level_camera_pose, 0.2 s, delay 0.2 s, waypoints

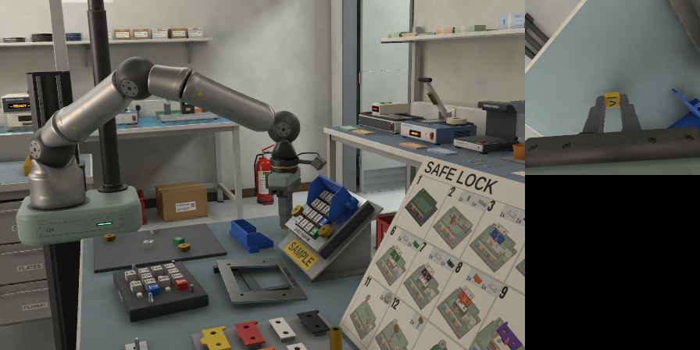R 44 392 1278, 0 100 0, -34 0 -94, 20. Base. Camera 428, -1 21 98, 100 3 0
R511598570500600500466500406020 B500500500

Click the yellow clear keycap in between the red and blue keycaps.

R499589550500600500424500435009
